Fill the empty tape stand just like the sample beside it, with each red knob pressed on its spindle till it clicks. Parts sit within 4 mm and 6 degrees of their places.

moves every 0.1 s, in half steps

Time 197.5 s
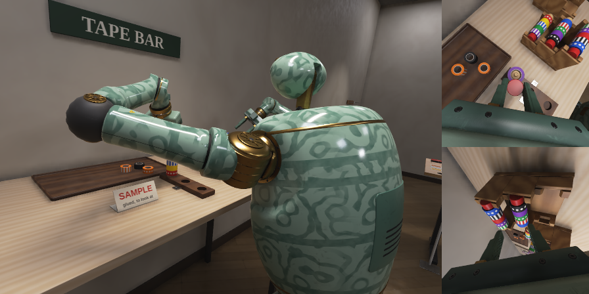C513 R526549559429568480566553447052e618536527 L457548461513587548597500474031e437518365

L507500523
L509506531
L509510531
L505514521
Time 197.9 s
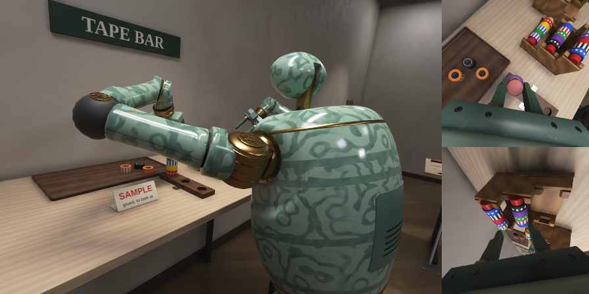C513 R526549559429568480566553447052e618536527 L458550467513587548597500474031e437517371

L503518508
L502518500
L502514498
L502510500
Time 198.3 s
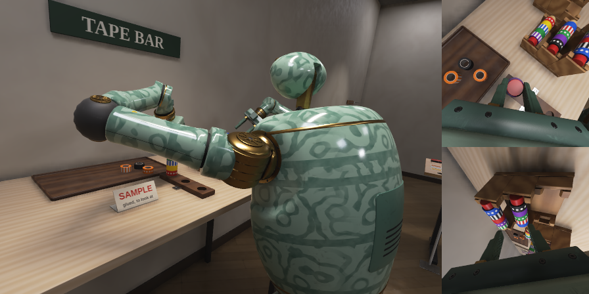C513 R526548559429568480566553447052e618536527 L459553468513586549597500474031e437519372

L502510500
L500512500
L500516500
hold
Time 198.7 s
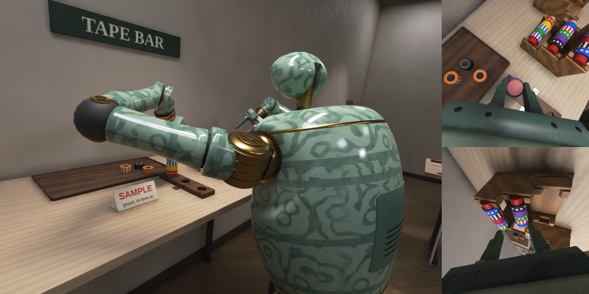C513 R526548559429568480566553447052e618536527 L459553468513586549597501474031e437519371

L500516502
hold
L500514502
L500510500
L500504498
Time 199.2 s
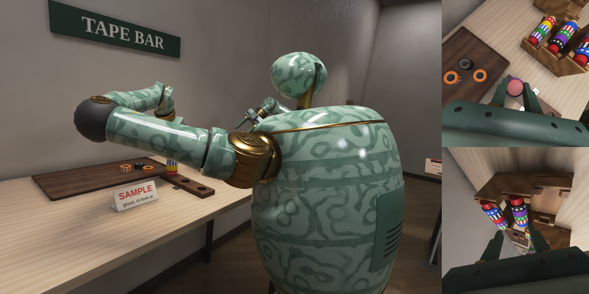C513 R526549559429568480566553447052e618536527 L459553468513586549597501474031e436519372

L500498498
L500494498
L502488498
L502486498
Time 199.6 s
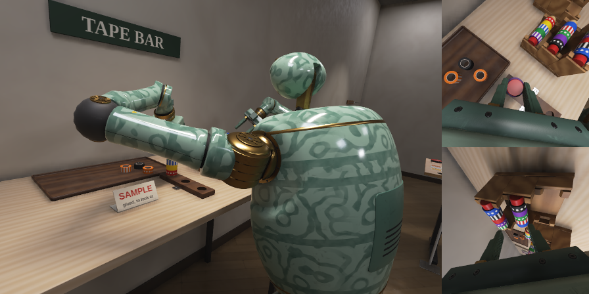C513 R526549559429568480566553447052e618536527 L458553468513587548597500474031e437519372

L502490498
hold
hold
L502502498
L502508498
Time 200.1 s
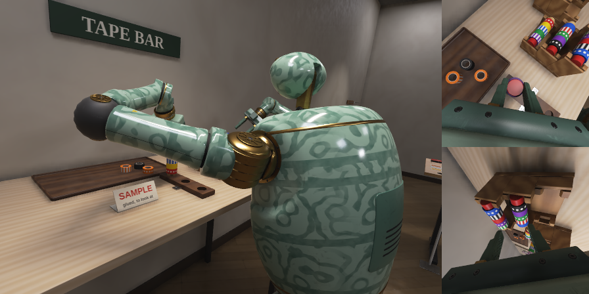C513 R526548559429568480566553447052e618536527 L458552468513586549597500474031e437518372

L500508498
L500504498500502498515
hold
L502498498500500500500
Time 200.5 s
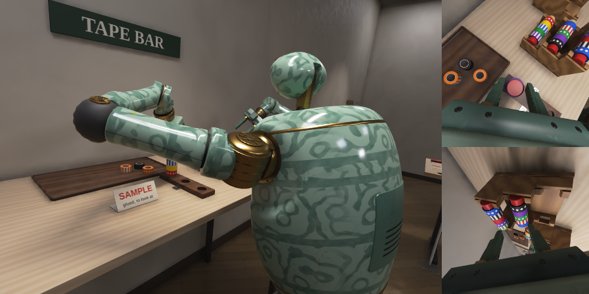C513 R526548559429568480566553447052e618536527 L458553468514586549596500473046e436519371

hold
hold
hold
R492498485506498501504 L499486492
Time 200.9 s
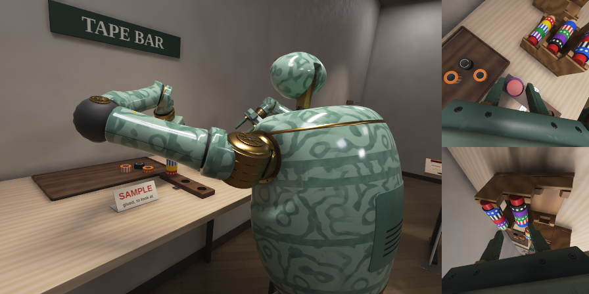C513 R526549559429568480566554447053e618536527 L458553468513586548596500473046e437519371

R481500466516494502500 L493472483
R467500438529488504500 L480454462
R453498414539482506500 L463444443
R443498399547478505500 L439456430
